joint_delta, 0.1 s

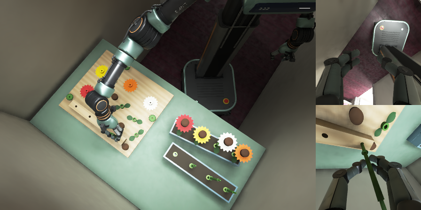R joints 16 49 43 77 -58 -124, 498 -636 118, 48 15 -86, 16 95 26, 5, tips 0 -13 146, 12 9 147, -12 9 147. L joints -59 3 114 0 -55 93, 54 254 -12, 0 3 -100, 1 -100 -3, 39, tips 0 29 145, 12 -28 147, -12 -28 147. Torso joints 908. Base. Camera 628 -448 1168, -25 1 -97, 2 100 1

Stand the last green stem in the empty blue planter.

R502499497500500498497t500502499i500498499m500497500 L500500500500500500501t500501501i500500500m500500500 B500500500
